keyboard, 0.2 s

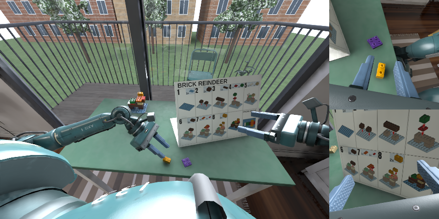R 316 308 278, -58 42 70, 77 0 64, 110. L -4 404 214, 71 62 -32, -41 0 -91, 35. Base. Camera 483, 0 67 75, 100 0 0

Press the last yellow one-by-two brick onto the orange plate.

L> d1 f17 s2
